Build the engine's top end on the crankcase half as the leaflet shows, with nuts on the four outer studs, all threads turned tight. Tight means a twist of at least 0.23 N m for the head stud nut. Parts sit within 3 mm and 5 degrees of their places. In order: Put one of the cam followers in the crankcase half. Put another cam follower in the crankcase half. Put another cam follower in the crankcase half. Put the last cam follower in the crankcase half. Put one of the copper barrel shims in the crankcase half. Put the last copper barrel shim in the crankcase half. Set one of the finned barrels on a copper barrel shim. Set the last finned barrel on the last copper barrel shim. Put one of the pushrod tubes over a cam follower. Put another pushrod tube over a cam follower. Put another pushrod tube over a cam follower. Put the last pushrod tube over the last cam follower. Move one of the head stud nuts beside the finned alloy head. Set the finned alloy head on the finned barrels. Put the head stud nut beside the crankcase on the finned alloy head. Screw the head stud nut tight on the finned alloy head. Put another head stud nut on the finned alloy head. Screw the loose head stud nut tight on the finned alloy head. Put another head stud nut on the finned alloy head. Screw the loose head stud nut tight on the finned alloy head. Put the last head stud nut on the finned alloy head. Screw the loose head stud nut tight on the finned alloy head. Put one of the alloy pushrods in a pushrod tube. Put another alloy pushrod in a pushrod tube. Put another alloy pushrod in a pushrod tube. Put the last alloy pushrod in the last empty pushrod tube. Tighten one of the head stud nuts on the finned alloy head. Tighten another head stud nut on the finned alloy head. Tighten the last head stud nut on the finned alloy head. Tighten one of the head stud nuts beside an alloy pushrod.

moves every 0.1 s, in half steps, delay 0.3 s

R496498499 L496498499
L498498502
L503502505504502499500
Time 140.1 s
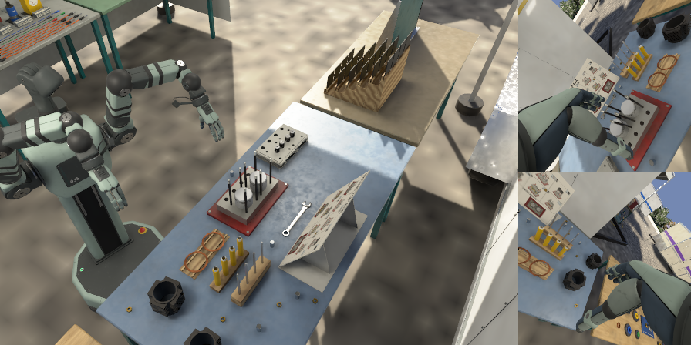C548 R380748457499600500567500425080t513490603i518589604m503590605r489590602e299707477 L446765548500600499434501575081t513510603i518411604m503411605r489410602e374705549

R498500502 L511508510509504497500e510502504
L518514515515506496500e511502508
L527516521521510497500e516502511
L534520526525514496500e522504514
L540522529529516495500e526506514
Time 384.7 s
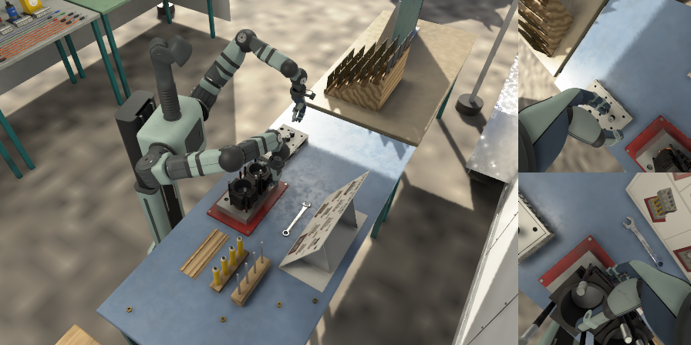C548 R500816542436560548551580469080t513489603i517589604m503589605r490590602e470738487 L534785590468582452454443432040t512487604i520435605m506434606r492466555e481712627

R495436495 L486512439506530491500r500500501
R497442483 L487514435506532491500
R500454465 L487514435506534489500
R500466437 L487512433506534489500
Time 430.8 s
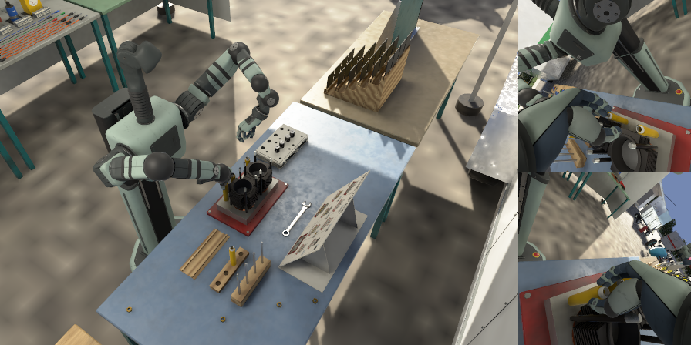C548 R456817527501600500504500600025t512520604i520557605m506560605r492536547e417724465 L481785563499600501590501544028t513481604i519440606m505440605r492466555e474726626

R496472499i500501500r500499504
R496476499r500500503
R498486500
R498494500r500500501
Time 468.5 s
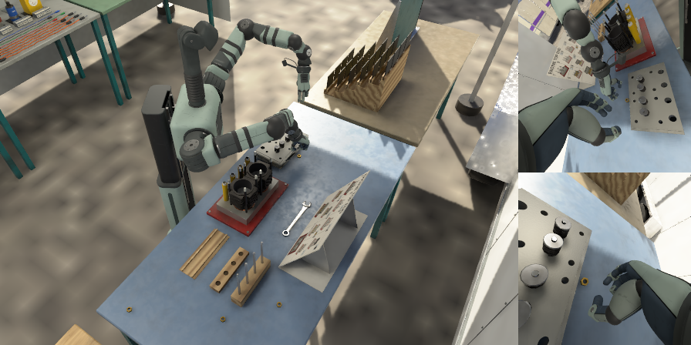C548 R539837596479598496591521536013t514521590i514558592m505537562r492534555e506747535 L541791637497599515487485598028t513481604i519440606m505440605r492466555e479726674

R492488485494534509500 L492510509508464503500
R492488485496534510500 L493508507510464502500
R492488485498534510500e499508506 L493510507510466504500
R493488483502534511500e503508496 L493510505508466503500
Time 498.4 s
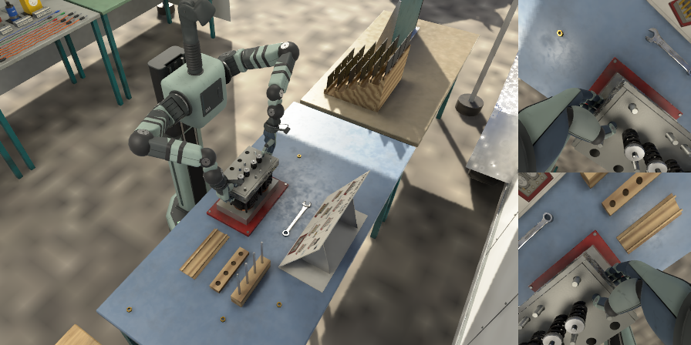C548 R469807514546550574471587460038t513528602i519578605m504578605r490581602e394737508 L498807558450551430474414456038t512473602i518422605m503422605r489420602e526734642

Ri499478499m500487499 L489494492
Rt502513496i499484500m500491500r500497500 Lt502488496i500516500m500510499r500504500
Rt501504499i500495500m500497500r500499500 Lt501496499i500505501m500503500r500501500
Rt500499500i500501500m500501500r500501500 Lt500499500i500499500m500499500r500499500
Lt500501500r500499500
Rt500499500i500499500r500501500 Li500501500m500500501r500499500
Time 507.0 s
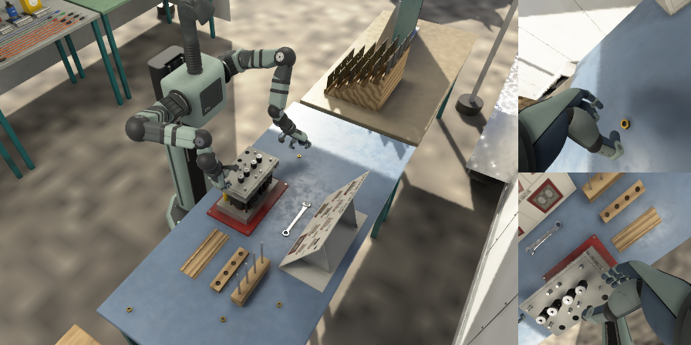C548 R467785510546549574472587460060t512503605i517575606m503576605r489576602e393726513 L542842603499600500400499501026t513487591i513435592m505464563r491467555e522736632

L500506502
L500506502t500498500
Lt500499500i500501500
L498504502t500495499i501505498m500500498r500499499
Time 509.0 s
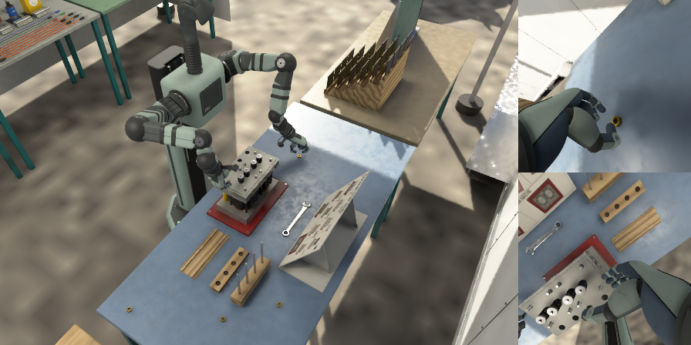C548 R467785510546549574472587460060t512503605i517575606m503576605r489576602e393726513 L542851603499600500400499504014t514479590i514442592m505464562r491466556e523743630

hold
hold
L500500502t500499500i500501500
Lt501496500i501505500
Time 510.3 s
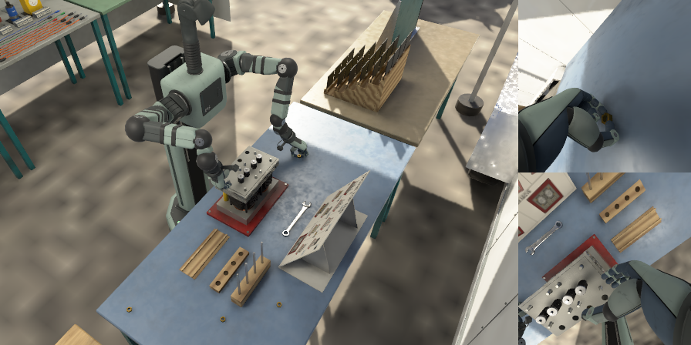C548 R467785510546549574472587460060t512503605i517575606m503576605r489576602e393726513 L542856603499600500400500509007t514476590i515448592m505464562r491466556e524746629

L500488502r500500498
L500480502m500500497r500500498
L500478502r500500498
L500482502
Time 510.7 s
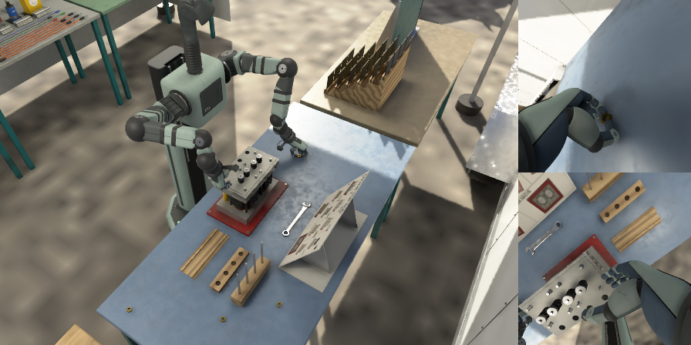C548 R467785510546549574472587460060t512503605i517575606m503576605r489576602e393726513 L542856603499600500400499509006t515475590i515449591m505464559r491466553e524746629

L500490502t501491496m500500497r500500498
hold
hold
Lm500499499r500499498
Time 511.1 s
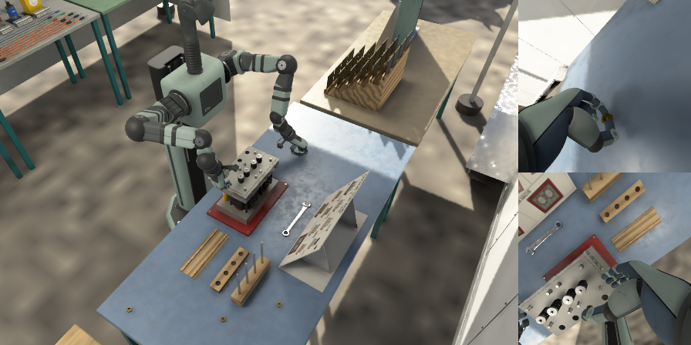C548 R467785510546549574472587460060t512503605i517575606m503576605r489576602e393726513 L542852603500600500400500509006t515474590i516449591m505464556r491466550e524742630

hold
L500486502500502500500
L500464502500506500500
L500438502500508500500m500499499r500499499
L499418504500510500500
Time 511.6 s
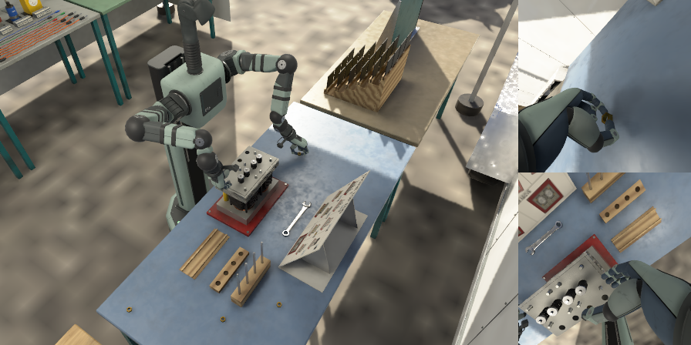C548 R467785510546549574472587460060t512503605i517575606m503576605r489576602e393726513 L542851603499600500400499509006t515474590i516449591m505463553r491465548e524741631

L498408500500512500500e488428551
L499404496500514500500
L496406485500514500500
L491412468500512500500
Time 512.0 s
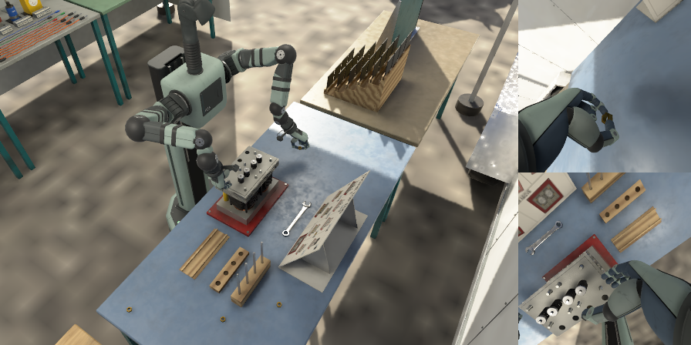C548 R467785510546549574472587460060t512503605i517575606m503576605r489576602e393726513 L542837603500600500401500516006t515474590i516449591m505462553r491464547e521727639

L488420453500512500500
L485426443500514500500
L482430436500514502500
L482430436500512502500
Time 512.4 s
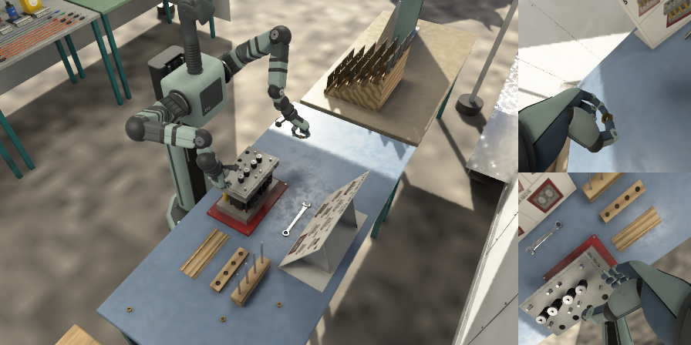C548 R467785511546549574472587460060t512503605i517575606m503576605r489576602e393726513 L541817598500600500403500526006t515474590i516449591m505462552r491464547e514714645

L484432439498512500500
L483436442498512500500
L486446451500510500500
L490460464500508500500
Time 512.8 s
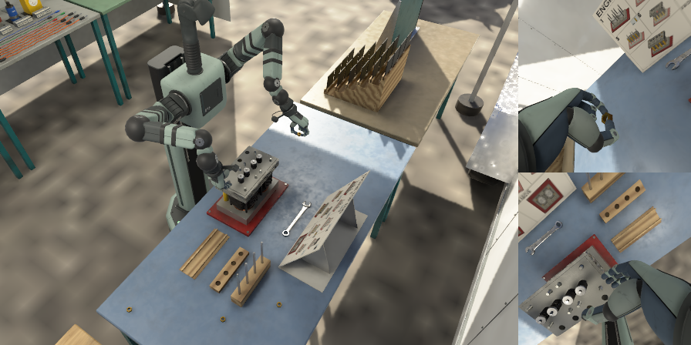C548 R467785510546549574472587460060t512503605i517575606m503576605r489576602e393726513 L537801583500600500407499536006t515474590i516449591m505462552r491464547e507708643

L493474481
L497488495
hold
hold
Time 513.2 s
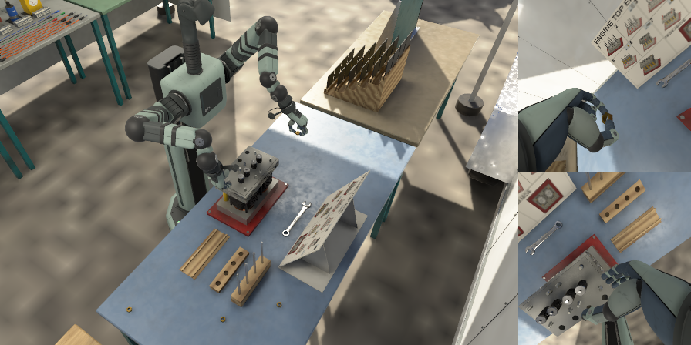C548 R467785510546549574472587460060t512503605i517575606m503576605r489576602e393726513 L534791573500600500409500542006t515474590i516449591m505462552r491464547e502705641

hold
B499497500
B496487501
B493474502
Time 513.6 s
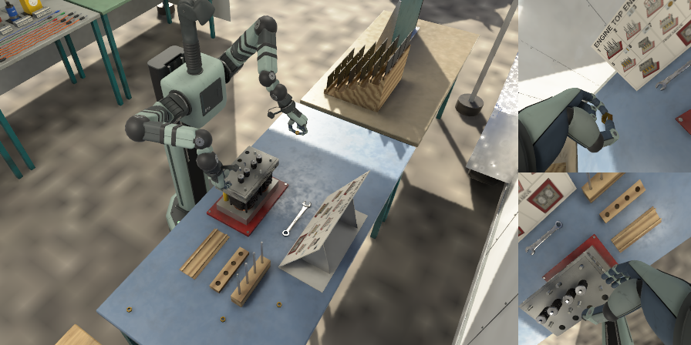C548 R467785511546549574472587460060t512503605i517575606m503576605r489576602e393726513 L534790573500600500409500542006t515474590i516449591m505462552r491464547e502705641

B490463502
Lt502491496 B487455502
B485451502
B486452503
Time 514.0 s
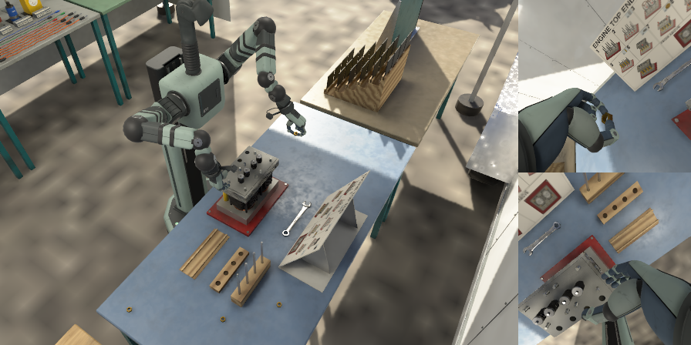C548 R462784507545549574471587460060t512503605i517575606m503576605r489576602e386726506 L529790569499600500409499542006t515474590i516449591m505462552r491464547e494705634

B488457503
L507502507 B491466502
B494478501
hold
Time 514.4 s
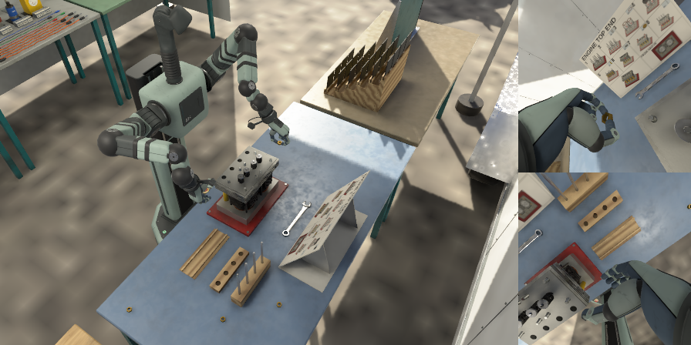C548 R444785491545548575472587460060t512503605i517575606m503576605r489576602e370726492 L511789554500600500409500541006t516474590i516449591m505462552r491464547e477705621

hold
hold
hold
hold
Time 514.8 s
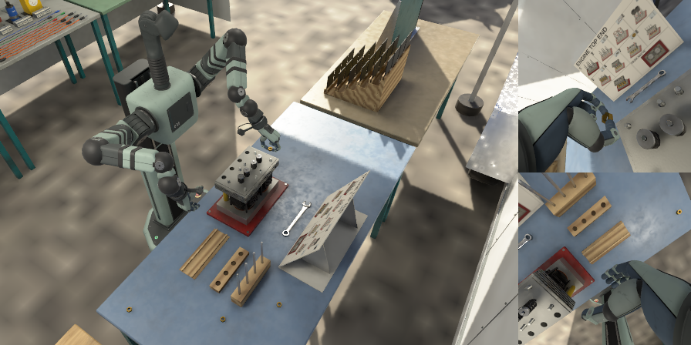C548 R439785486545549575472587460060t512503605i517575606m503576605r489576602e366726488 L505790549500600500409500541006t516474590i516449591m505462552r491464547e473705618

hold
hold
hold
hold
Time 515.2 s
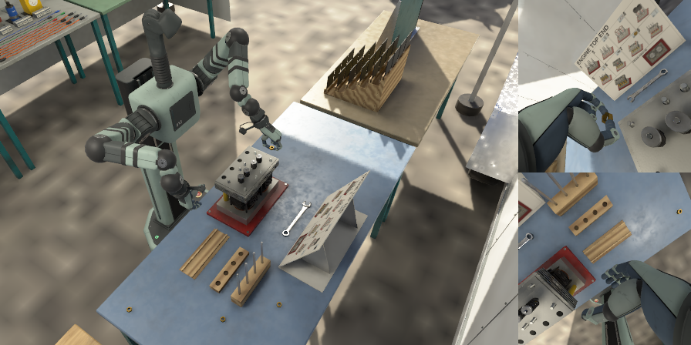C548 R440785487545549575472587460060t512503605i517575606m503576605r489576602e366726488 L506790550500600500409500541006t516474590i516449591m505462552r491464547e473705617

hold
L500524502
L498548502
L500552502
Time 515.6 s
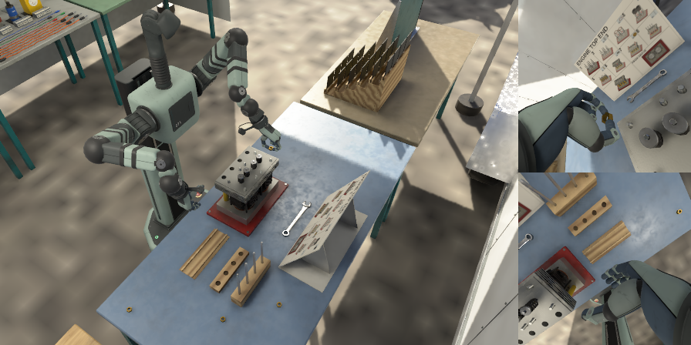C548 R440785487545549575472587460060t512503605i517575606m503576605r489576602e366726488 L506790550500600500409500541006t516474590i516449591m505462552r491464547e473705617

L500544502
L499526504
hold
hold
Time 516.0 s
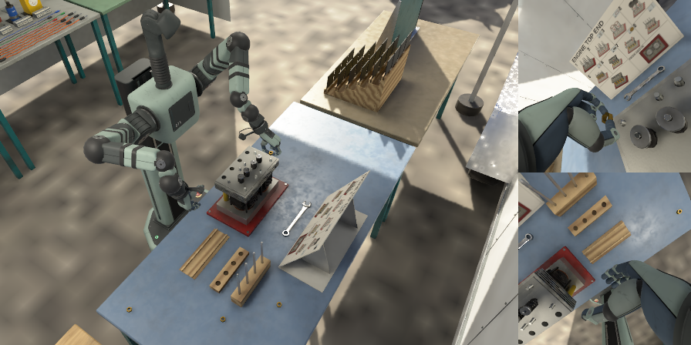C548 R439785486545549575472587460060t512503605i517575606m503576605r489576602e366726488 L506799549500600500409499541006t516474590i516449591m505462552r491464547e476710613

hold
hold
hold
hold
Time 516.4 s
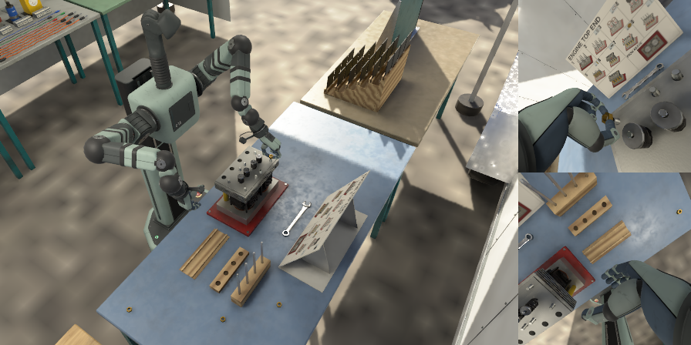C548 R439785487545549575472587460060t512503605i517575606m503576605r489576602e366726488 L506801550500600500409500541006t516474590i516449591m505462552r491464547e476710613

L500498502
hold
L500500502
L500500502
hold
L497502504
L497508506
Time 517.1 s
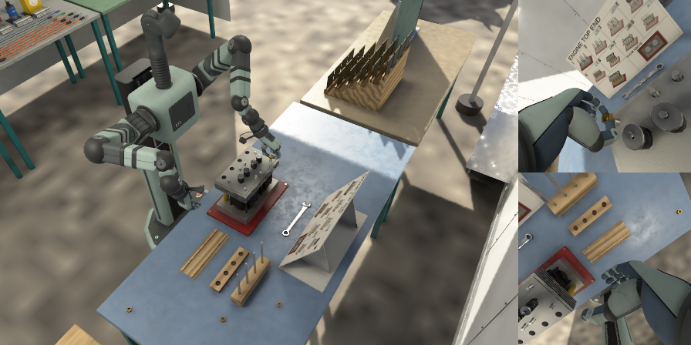C548 R439785487545549575472587460060t512503605i517575606m503576605r489576602e366726488 L506801549500600500409500541006t516474590i516449591m505462552r491464547e476710613

L497512506
L497512504
L500510502
L500508502
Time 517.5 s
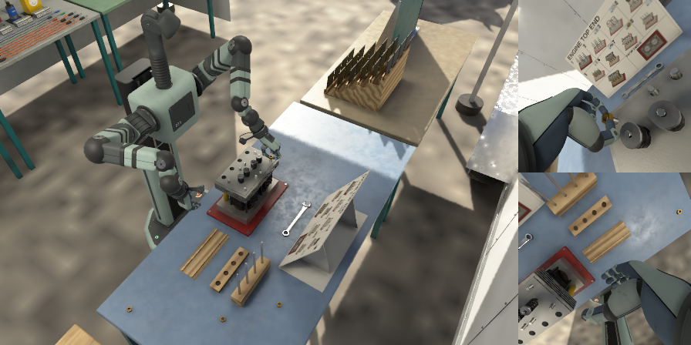C548 R439785487545549575472587460060t512503605i517575606m503576605r489576602e366726488 L506803550499600500409499541006t516474590i516449591m505462552r491464547e477711612

L500506502
hold
hold
hold
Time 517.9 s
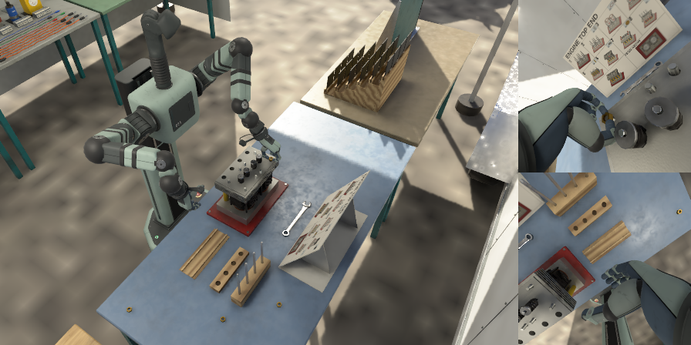C548 R440785487545549575472587460060t512503605i517575606m503576605r489576602e366726488 L506805550499600500409499541006t516475590i516449591m505462552r491464547e477712611

L500500502500548500500
L500500500500594500500
L502498500498608500500
L502498500498610500500
L500498498498610500500e544542550
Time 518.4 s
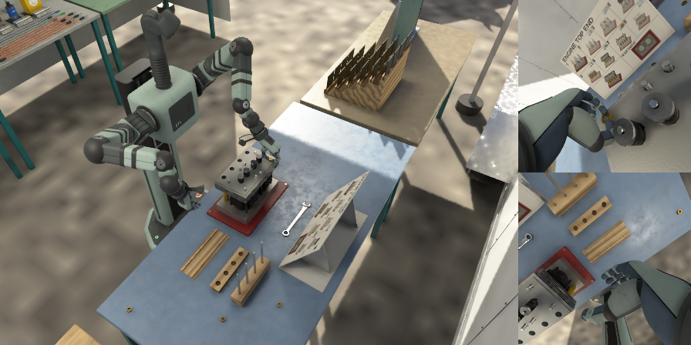C548 R439785486545549575472587460060t512503605i517575606m503576605r489576602e366726488 L506806549500600501422499562007t516475590i516449591m505462552r491464547e483712620

L500498498498610500500
L500498498500610500500
L498500498500610500500
L498500498500608500500
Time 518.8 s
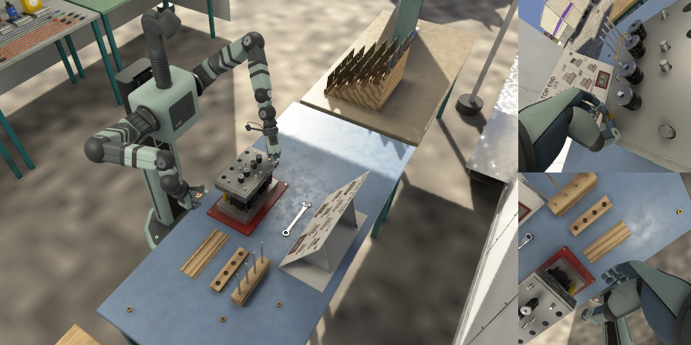C548 R440785487545549575472587460060t512503605i517575606m503576605r489576602e366726488 L506805549500600500493500600007t516475590i516450591m505462552r491464547e492720632

L498500498500602500500t500493497i501507496
L498500500500564500500t500498499i500503499
Lt500501500i500499500
hold
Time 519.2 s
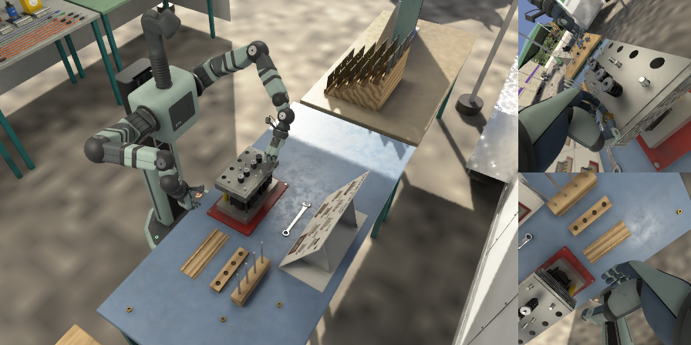C548 R440785487545549575472587460060t512503605i517575606m503576605r489576602e366726488 L506805548501600499569500572007t517475590i516450591m505462552r491464547e494727620

L498498502502500502500t499501500i500499500
Lt499501500i500499500
L498500502500500500500t499503501i500497500
Lt499503500
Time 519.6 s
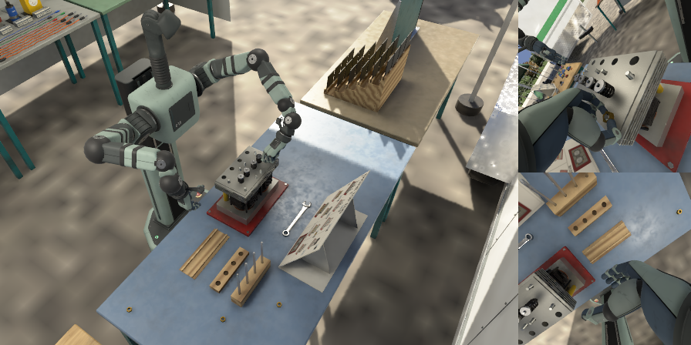C548 R440785487545549575472587460060t512503605i517575606m503576605r489576602e366726488 L506805548501600499581500558008t518476590i516448592m505462552r491464547e494729618

Lt499503500
Lt499500500i499498500m500501503r500501503
L499498504500492500500t499498500m500502506r500501504
L501498504500454500500t499498500i499499500m500502506r500501504
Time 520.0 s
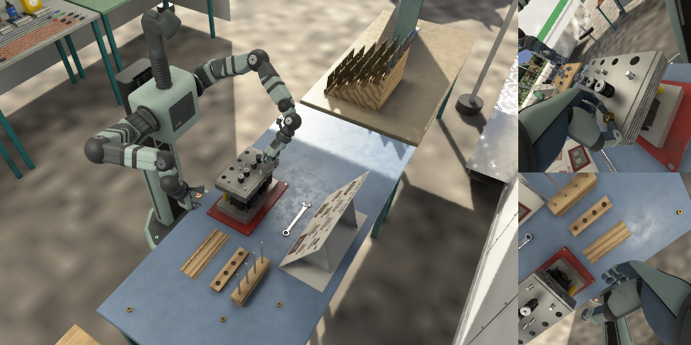C548 R440785487545549575472587460060t512503605i517575606m503576605r489576602e366726488 L506806548500600499581500558013t517479591i516446592m505462552r491464547e494729618

L501498506500412500500m500501506r500501505
L499498508500394500500t499499500i499500500m500500504r500501504e497468564
L499498506500392500500r500501503e494472548
L499498504500392500500r500500502
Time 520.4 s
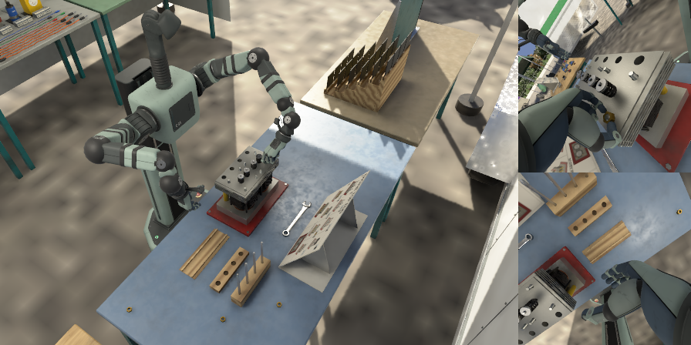C548 R440785486545549575472587460060t512503605i517575606m503576605r489576602e366726488 L506806548500600499564500576011t515478591i515444592m505464558r491465551e493725625

L500498502500392500500
L500498502500392498500m500500501
L500498502500390498500
L500498502498390498500
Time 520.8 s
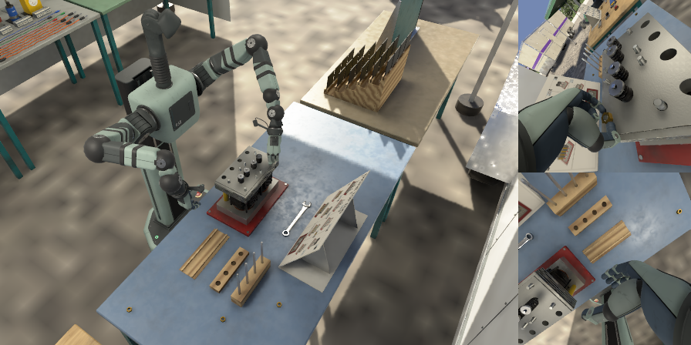C548 R440784487545549575472587460060t512503605i517575606m503576605r489576602e366726488 L506806549499600500487500599011t515477591i514444592m505464561r492466555e490717631

L500498502498398498500t500498500i500502500
L498498502500436498500t500495500i501505500
L500500502500478500500
L501500504i501505500
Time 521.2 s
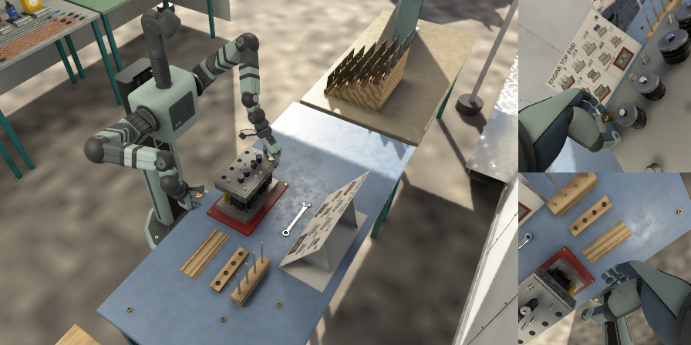C548 R439785487545549575472587460060t512503605i517575606m503576605r489576602e366726488 L506806549500600500418500558011t515477591i514444592m505464562r491466555e479712614

Lt500500499i500502499
Lt500496497i500505497m500500498r500500498
Lt500492495i501508495m500500497
Lt500491496r500500498
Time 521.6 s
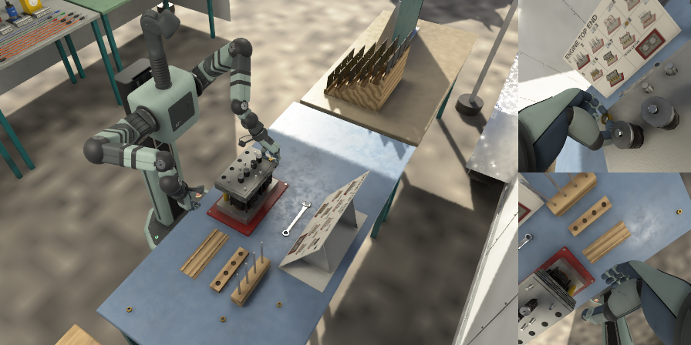C548 R440785487545549575472587460060t512503605i517575606m503576605r489576602e366726488 L506806549500600499409500541006t515475591i515448592m505464562r491466555e477712611

L500498502500508500500t501490496i502508496m500500497r500500498
L500498502500546500500m500500497r500500498e531506546
L500498500500588500500r500500498
L500500500500606502500i501509496m500500497r500500498
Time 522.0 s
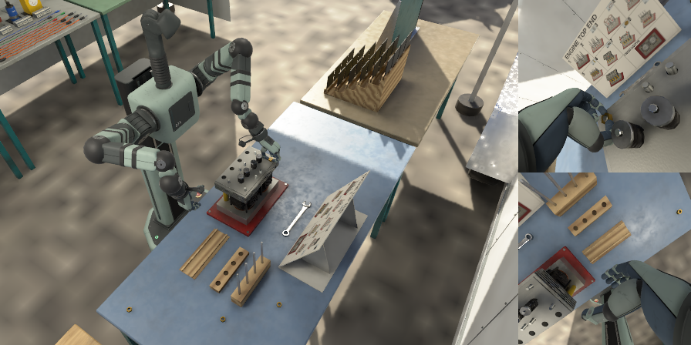C548 R439785487545549575472587460060t512503605i517575606m503576605r489576602e366726488 L506806549500600500409500542006t515474590i515449591m505464559r492466553e478712611

L500500500498608500500
L500500500498610500500m500500497r500500498
L500500500500610500500
L500500500500610500500m500499498r500499498
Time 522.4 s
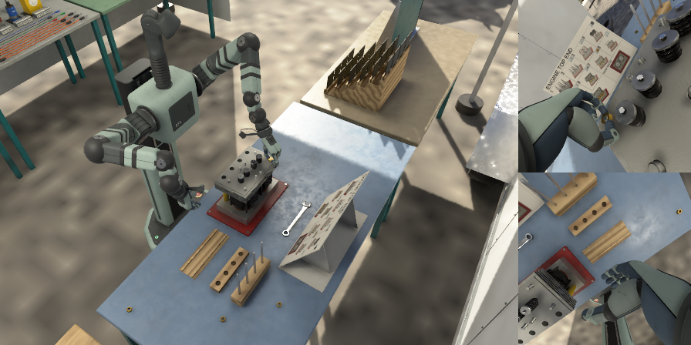C548 R440784487545549575472587460060t512503605i517575606m503576605r489576602e366726488 L506806549500600500453500588005t515474590i516449591m505464556r492466551e488716629

L500500500500610500500
L498500500500610500500
L498500500500602500500t499492497i501506497
L500500500500564500500t499497499i500502499
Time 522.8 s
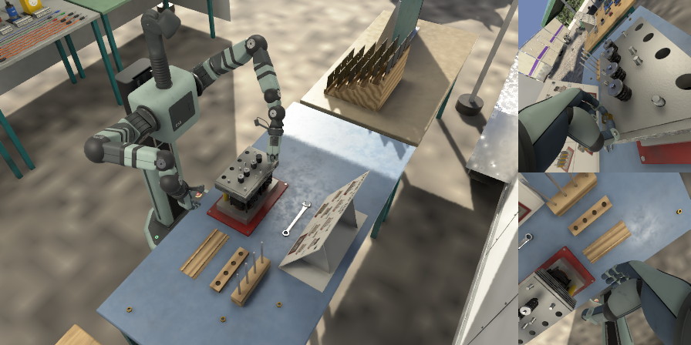C548 R440785487545549575472587460060t512503605i517575606m503576605r489576602e366726488 L505805549500600499534500594006t516475591i515449591m505463553r491465548e493723628

Lt500501500i500499500
hold
L498500502502500500500t500502500i500499500
hold
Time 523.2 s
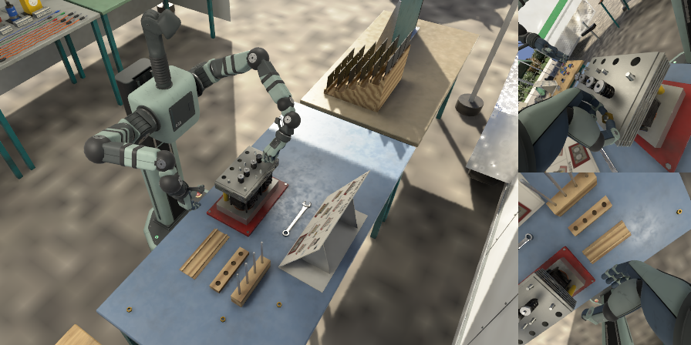C548 R440785487545549575472587460060t512503605i517575606m503576605r489576602e366726488 L506806549500600499581500558006t516475591i515449592m505463553r492465548e494728619

Lt499503500i499497500
Lt499503500i500498500
hold
Lt500499500i500498500m500501504r500501504
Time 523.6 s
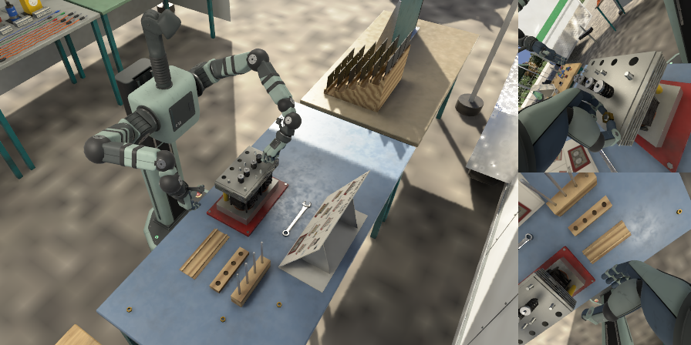C548 R440785487545549575472587460060t512503605i517575606m503576605r489576602e366726488 L506806548500600499581500558009t516477591i515447592m505463553r492465548e494728618

L499498504500492500500t499498500m500501506r500501505
L500498502500454500500m500501506
L499498504500412500500m500500505r500500504e504474561
L501498506498394500500m500499504
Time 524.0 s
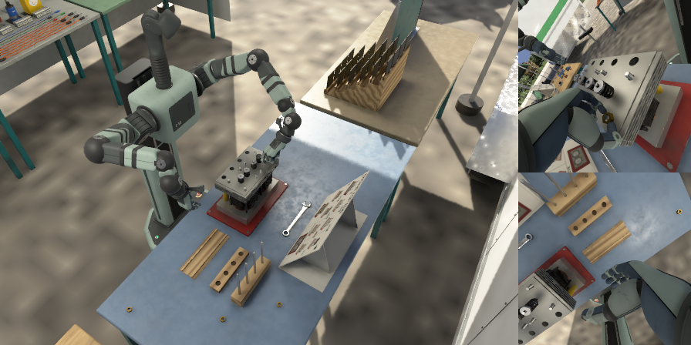C548 R440785487545549575472587460060t512503605i517575606m503576605r489576602e366726488 L506806548500600500580500560012t515478591i515444592m505464556r492466551e494728618

L501498506498392500500
L499498504500392500500m500500501
L500498502500392500500
L500498500500390500500
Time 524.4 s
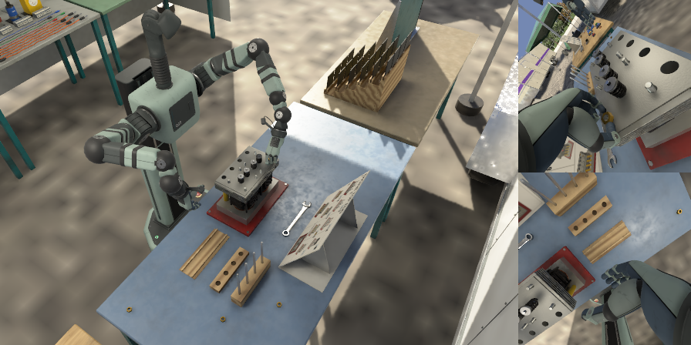C548 R440784487545549575472587460060t512503605i517575606m503576605r489576602e366726488 L506806549500600499518501598011t514478591i515444592m505463562r492466555e493721631

L500498502500390498500
L499498504500392498500m500500501e452480409
L498498502498400498500t500498500i500502500
L498498502498436498500t500495500i500505500
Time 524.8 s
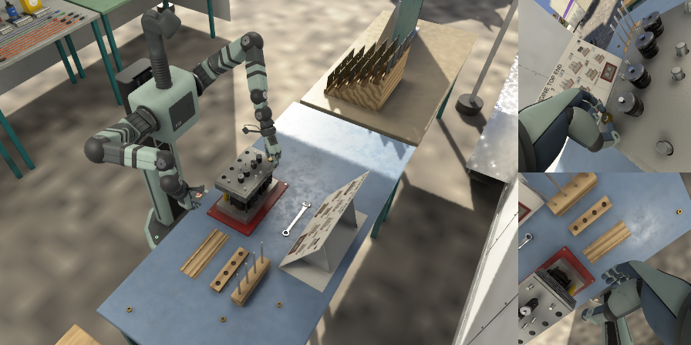C548 R440785487545549575472587460060t512503605i517575606m503576605r489576602e366726488 L506806549499600500439499579011t514477591i515444592m505464562r492466555e485714624

hold
L501500504i500505500
Lt500500499i500502499
Lt500496497i501505497m500500498r500500498
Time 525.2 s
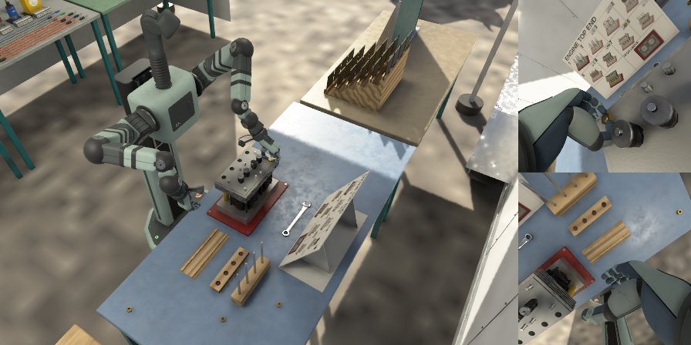C548 R439785486545549575472587460060t512503605i517575606m503576605r489576602e366726488 L505806549501600500409501541007t514474591i515447592m505464562r492466555e478712611

Lt501492495i502508495m500500497
Lr500500498
L500498502500506502500t501490496i502508496m500500497r500500498
L500500502500546502500m500500497r500500498
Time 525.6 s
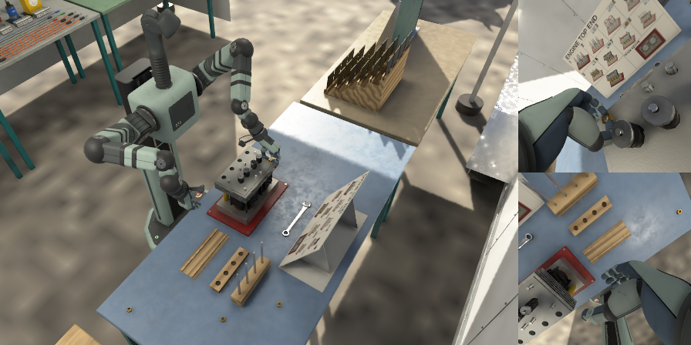C548 R440785487545549575472587460060t512503605i517575606m503576605r489576602e366726488 L506806549501600500409501542006t515475590i515449591m505464561r492466554e478713611

L500500500500588500500r500500498
L500500500500606500500m500500497r500500498
L500500500500610500500r500500498
L500500500498610500500
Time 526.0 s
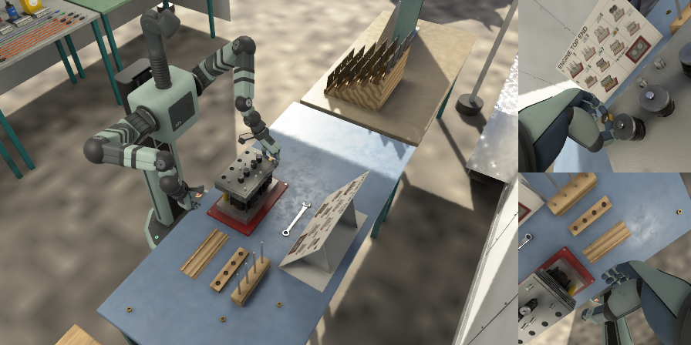C548 R439785487545549575472587460060t512503605i517575606m503576605r489576602e366726488 L506806549500600500428500570006t514474590i516449591m505464557r492466551e484713620

L500500500498610500500m500500498r500499498e533542522
L500500498500610500500
L498500498500610500500
L498500500500610500500i500508496m500499499r500499499
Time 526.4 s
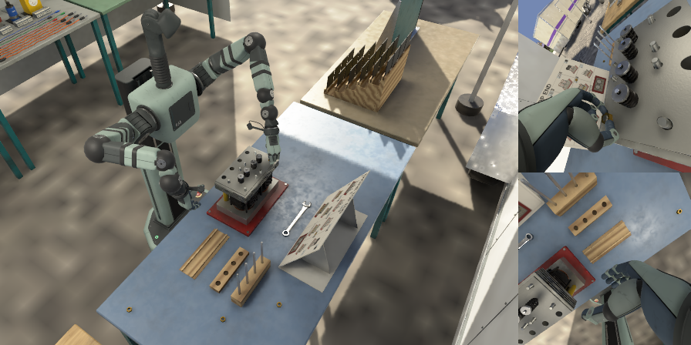C548 R440785487545549575472587460060t512503605i517575606m503576605r489576602e366726488 L506806549500600500504500600006t515474590i516449591m505464555r492466549e492720632

L498500500500602500500t500492497i500506498
L498500500500564500500t500498499i500502499
Lt499500500i501500500m500501501r500501501
Lt499501500
